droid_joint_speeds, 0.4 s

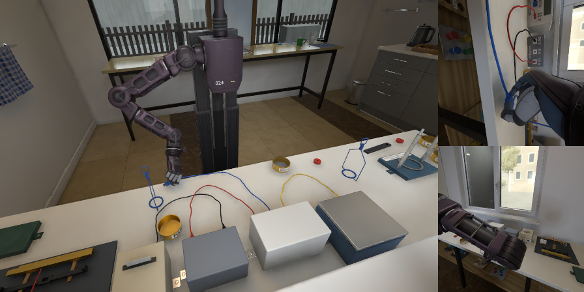R joints 18 71 -77 121 -22 -62 58, 352 -320 15, 25 -56 -79, 91 40 0, 6, tips 15 24 91, 15 49 92, 5 37 54, -8 33 49, -18 33 45. Torso joints 730. Base. Camera 973 -239 616, -79 18 -58, 25 97 -4

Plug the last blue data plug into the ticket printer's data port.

[0.36, 0.29, 0.16, 0.32, 0.54, 0.41, -0.65, 1.00, 0.000, -0.012, 0.004, -0.002, 0.009, 0.006, -0.001, 0.003, -0.003, 0.000, 0.002, -0.004, -0.001, 0.003, -0.003, 0.000, 0.000, 0.000, 0.000]
